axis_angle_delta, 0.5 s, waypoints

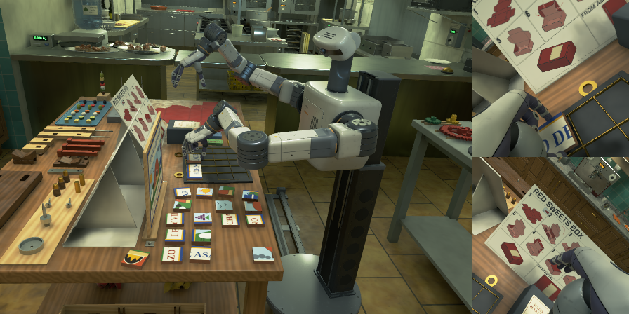R 534 -324 283, 0 0 -100, 100 0 0, 96, tips 15 -12 123, 21 106 124, 4 106 125, -13 107 122, -28 104 102. L 538 -149 38, 5 -1 -100, -99 9 -5, 33, tips 15 -14 124, 15 -78 125, 6 -45 63, -10 -43 56, -22 -42 51. Base. Camera 718 1161 667, -24 -87 -43, -97 23 6

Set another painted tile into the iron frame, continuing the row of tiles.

right position: 0.0 0.0 0.0
left position: 0.1 0.0 -1.5; rotation: -0.49 -0.87 -0.02 0.6; gripper: 1.7; thumb: 0.1 -1.4 -0.2; index: 0.1 1.4 -0.2; middle: 0.0 0.1 0.1; ring: -0.1 0.1 0.0; little: 0.0 0.0 0.1
base: 0.0 0.0 0.0
